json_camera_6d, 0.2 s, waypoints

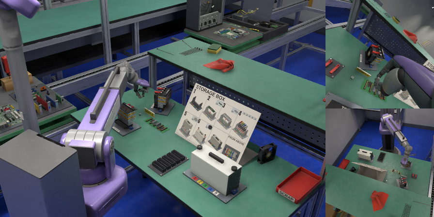R -120 -72 2043, 0 86 52, 80 -31 51, 0, tips 15 38 121, 16 60 122, 7 32 71, -9 27 67, -17 31 57. Base. Camera 1165, 0 -86 -52
{"arm": {"position": [-0.120, -0.072, 2.043], "rotation": [-0.595, -0.415, 0.688, 0.803, -0.307, 0.510], "gripper": 0.000, "thumb": [0.015, 0.038, 0.121], "index": [0.016, 0.060, 0.122], "middle": [0.007, 0.032, 0.071], "ring": [-0.009, 0.027, 0.067], "little": [-0.017, 0.031, 0.057]}, "base": [0.000, 0.000, 0.000]}

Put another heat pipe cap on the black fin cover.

{"arm": {"position": [-0.165, -0.058, 2.027], "rotation": [-0.569, -0.428, 0.702, 0.822, -0.291, 0.489], "gripper": 0.001, "thumb": [0.016, 0.046, 0.119], "index": [0.017, 0.052, 0.120], "middle": [0.007, 0.032, 0.071], "ring": [-0.009, 0.027, 0.067], "little": [-0.016, 0.030, 0.058]}, "base": [0.000, -0.001, 0.000]}
